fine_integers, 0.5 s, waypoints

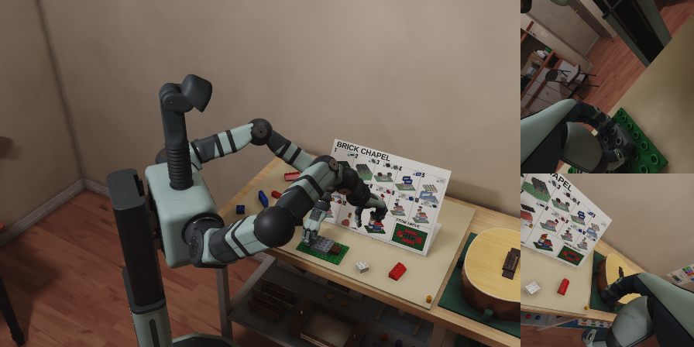R 512 -271 333, 0 0 -100, 100 8 0, 45, tips 12 10 104, 19 68 105, 5 68 105, -8 34 55. L 474 15 37, 0 0 -100, 77 64 0, 26, tips 12 -20 104, 19 -58 105, 4 -58 105, -9 -36 47. Base. Camera -155 -1275 1335, 27 77 -58, 94 -34 -2
51243,-27110,33278,21256,23132,-98,4514,1241,1039,10403,1946,6815,10530,487,6812,10516,-840,3352,5492,47402,1497,3728,-13383,-28415,-20,2554,1159,-1961,10393,1917,-5768,10505,432,-5781,10481,-865,-3650,4690,0,0,0

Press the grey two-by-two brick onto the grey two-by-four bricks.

51300,-27119,33259,21257,23132,-118,4522,1243,1047,10404,1942,6886,10527,482,6875,10510,-841,3346,5435,47320,1591,2796,-13409,-28417,2,1076,1451,-4541,9497,1792,-4362,10100,426,-4520,10000,-864,-3658,4692,2,0,-3
